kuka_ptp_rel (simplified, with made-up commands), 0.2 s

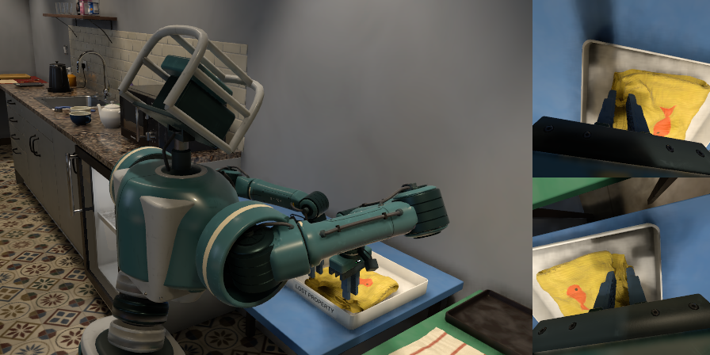R joints 107 26 -123 104 91 -59 -16, 461 -101 860, 15 1 -99, -99 -3 -15, 18. L joints 75 20 -84 97 -112 92 164, 460 31 859, 15 1 -99, 99 -4 14, 18. Torso joints 354. Base. Camera -380 -802 1507, 58 75 -31, 80 -60 5

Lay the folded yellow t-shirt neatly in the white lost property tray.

R: PTP_REL {A1 0.99, A2 0.66, A3 1.41, A4 -0.26, A5 2.82, A6 -1.82, A7 -3.83}
L: PTP_REL {A1 1.22, A2 0.05, A3 0.99, A4 -0.12, A5 2.18, A6 1.38, A7 -2.29}
